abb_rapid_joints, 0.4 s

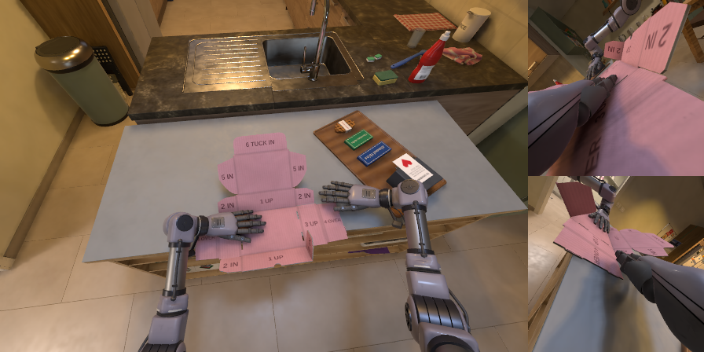R joints 26 24 71 76 -86 -83, 552 -296 819, 15 29 -94, 22 92 32, 30, tips 55 104 74, 30 143 97, 5 154 102, -20 145 97, -44 123 85. L joints 8 0 96 58 -89 -76, 457 91 791, 10 -35 -93, -11 92 -36, 31, tips 55 -104 75, 30 -145 95, 5 -155 100, -20 -144 97, -44 -119 89. Torso joints 451. Base. Head 0 58. Camera 230 0 1550, 53 0 -85, 0 -100 0
T_ROB_R: MoveAbsJ [26.0,23.9,70.7,76.4,-86.4,-83.0], vmax, fine, tool0;
T_ROB_R: g_MoveTo 29.6;
T_ROB_R: Set_thumb [55.0,103.9,74.3];
T_ROB_R: Set_index [30.3,143.2,96.9];
T_ROB_R: Set_middle [5.0,153.6,102.0];
T_ROB_R: Set_ring [-20.1,144.5,97.4];
T_ROB_R: Set_little [-44.5,122.9,84.7];
T_ROB_L: MoveAbsJ [8.3,0.4,96.2,57.5,-89.4,-76.0], vmax, fine, tool0;
T_ROB_L: g_MoveTo 31.2;
T_ROB_L: Set_thumb [55.3,-103.7,75.2];
T_ROB_L: Set_index [30.5,-144.8,95.2];
T_ROB_L: Set_middle [5.0,-155.0,100.3];
T_ROB_L: Set_ring [-20.1,-144.5,97.3];
T_ROB_L: Set_little [-43.6,-119.2,88.9];
Set_torso [451.1];
Set_base [0.0,0.0,0.0];
Set_head [0.0,58.0];

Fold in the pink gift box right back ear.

T_ROB_R: MoveAbsJ [37.0,16.3,53.4,68.6,-84.7,-88.0], vmax, fine, tool0;
T_ROB_R: Set_thumb [55.1,103.8,74.2];
T_ROB_R: Set_index [30.1,143.2,96.9];
T_ROB_R: Set_middle [5.0,153.5,102.4];
T_ROB_R: Set_ring [-20.1,144.8,97.4];
T_ROB_R: Set_little [-44.3,124.0,83.8];
T_ROB_L: MoveAbsJ [8.2,-0.7,95.5,53.3,-91.2,-76.2], vmax, fine, tool0;
T_ROB_L: g_MoveTo 15.8;
T_ROB_L: Set_thumb [56.0,-103.3,75.3];
T_ROB_L: Set_index [29.6,-136.6,104.0];
T_ROB_L: Set_middle [5.0,-147.9,108.2];
T_ROB_L: Set_ring [-19.3,-141.5,100.6];
T_ROB_L: Set_little [-42.1,-113.6,94.4];
Set_torso [450.2];
Set_base [-0.2,0.0,0.0];
